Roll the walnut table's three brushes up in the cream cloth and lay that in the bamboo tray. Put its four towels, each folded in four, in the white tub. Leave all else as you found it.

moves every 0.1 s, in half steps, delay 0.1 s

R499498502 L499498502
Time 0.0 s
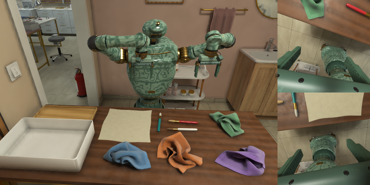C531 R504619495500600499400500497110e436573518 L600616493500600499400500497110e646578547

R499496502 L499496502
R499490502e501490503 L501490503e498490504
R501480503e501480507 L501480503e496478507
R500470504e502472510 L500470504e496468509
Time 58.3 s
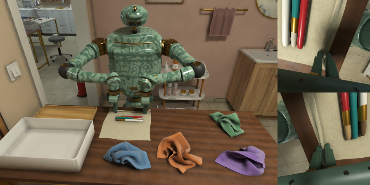C531 R464669478500600500493500400008e394608495 L510669475500600500507500600003e581600481

L500502500500500500506
hold
R500504500500500500497
L500502500500500500497
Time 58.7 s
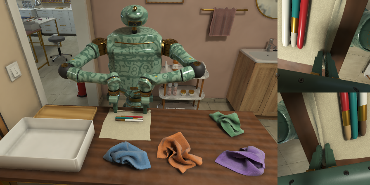C531 R464669478500600500493500400005e394608495 L510669475500600500507500600008e581600481

hold
hold
R499504502502500501497 L502502501500500500497
hold
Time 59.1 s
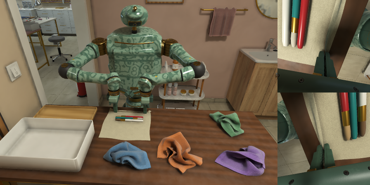C531 R464669478500600500493500400002e394608495 L510669475500600500507500600002e581600481

hold
hold
R497504501500500500497
hold
hold
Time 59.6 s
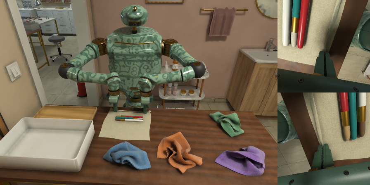C531 R464669478500600500493500400002e394608495 L510669475499600500507500600002e581600481

R498494499504500500500 L501492498505500498500
R498484495509500500500 L500480496510500498500
R498472490515502501500 L500470491514500498500
R499466488521500499500 L499466488521500499500
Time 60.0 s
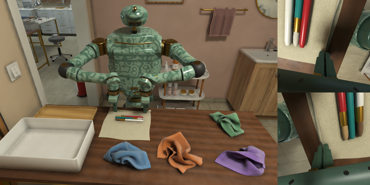C531 R464666477500600506493506400002e394606494 L510666474500600506507494600002e580598481

R498462481528500498500 L499464479526500497500
R496462471532500498500 L499462470530500497500
R497468461532500498500 L496468462532500498500
R495478455532500498500 L495476455532500498500
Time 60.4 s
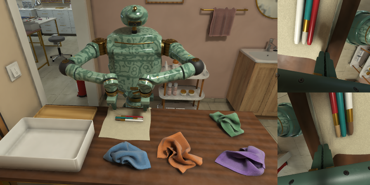C531 R463659471502596528493528404002e399600491 L509658468501596528507472596002e575594479

R494490453532500498500 L497490452533500496500
R495502451530500497500 L497502452533500496500
R496516454530500499500 L498516454530500497500
R496524462528500498500 L497522461526500497500
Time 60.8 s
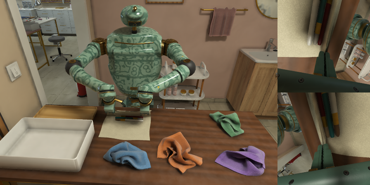C531 R463659461503586551494551414002e413600486 L508658457502586551507449586002e561597476

R498526472522500500500 L497524470521500497500e423546502
R497524479518500500500e567538495 L498522477517500497500e430560510
R498516490e542532501 L503518490510500498500e457546510
Re514514503 L503510499e486520506
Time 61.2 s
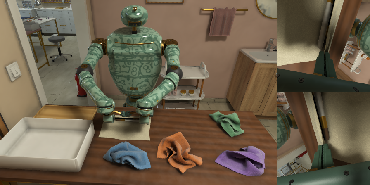C531 R462663456504579562494562422002e426607484 L508663452503579562507438578002e547606477

R499500502 Le499504502
R499500502
hold
R500500500500500500514 L502500501500500500514
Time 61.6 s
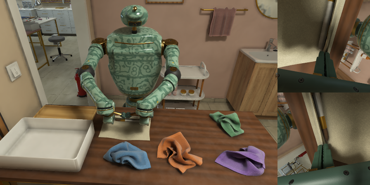C531 R462663456503579561494561421002e426607485 L508663452503579562506438579002e547607477

hold
hold
hold
L500498500498500499500
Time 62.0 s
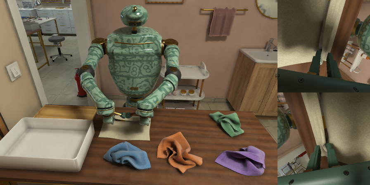C531 R462663456503579561494561421016e426607485 L508663452503579561506438579016e548607477

R500500496488500501500 L498500495488500501500
R498500490477500502504 L499502488477500502504
R497500487470500503500 L499502488470500501500
R498500486468500502500 L498500486468500502500
